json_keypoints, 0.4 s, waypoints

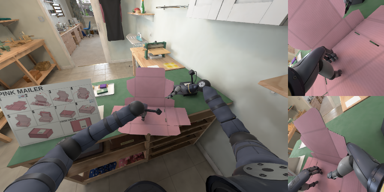R 579 -292 113, -4 90 -44, 93 -12 -35, 86, tips 14 -4 124, 21 98 125, 4 97 125, -13 97 122, -28 97 106. L 507 -115 17, 0 -1 -100, -92 40 -1, 39, tips 14 -20 124, 21 -74 126, 4 -74 125, -13 -75 122, -27 -77 109. Base. Head -14 42. Camera 127 -20 548, 72 -18 -67, -24 -97 0
{"right": {"points": [583.8, -400.4, 165.0, 529.4, -285.9, 131.1, 627.9, -299.0, 94.4], "thumb": [14.5, -3.5, 124.2], "index": [21.2, 97.7, 124.7], "middle": [3.9, 97.0, 125.5], "ring": [-12.8, 97.5, 121.8], "little": [-27.8, 96.8, 106.2]}, "left": {"points": [506.2, -113.6, 137.4, 479.5, -103.5, 17.2, 533.7, -126.9, 17.7], "thumb": [14.1, -20.1, 124.2], "index": [20.9, -73.9, 125.7], "middle": [4.1, -74.4, 125.3], "ring": [-12.7, -74.8, 121.7], "little": [-27.4, -76.7, 109.1]}, "base": [0.0, 0.0, 0.000], "head": [-0.243, 0.733]}

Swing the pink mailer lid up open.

{"right": {"points": [557.2, -384.3, 178.1, 501.8, -283.4, 115.2, 606.8, -287.8, 104.5], "index": [20.5, 97.3, 125.7], "middle": [3.9, 97.1, 125.5], "ring": [-12.8, 97.6, 121.7], "little": [-27.8, 97.6, 106.3]}, "left": {"points": [505.9, -112.6, 118.2, 476.1, -100.4, -1.8, 535.5, -125.9, -1.8], "thumb": [19.5, -16.4, 125.3], "index": [21.0, -74.2, 126.2], "middle": [4.1, -76.1, 125.8], "ring": [-12.6, -74.4, 121.7], "little": [-27.3, -76.4, 109.1]}, "head": [-0.245, 0.732]}
